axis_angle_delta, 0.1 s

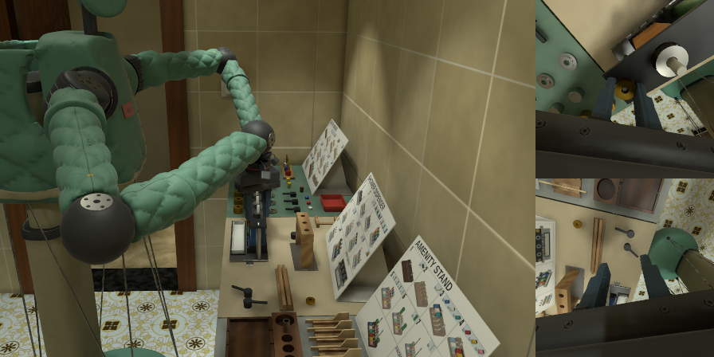R 541 -322 312, 0 0 -100, -90 -43 0, 41. L 550 249 151, 0 0 -100, -75 -66 0, 25. Base. Camera 516 -1446 835, 4 93 -35, 100 -4 1

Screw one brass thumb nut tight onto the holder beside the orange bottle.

right position: 0.0 0.0 0.0
left position: -0.1 0.0 0.0; rotation: 0.02 0.12 -0.99 0.5; gripper: 3.5
base: 0.0 0.0 0.0
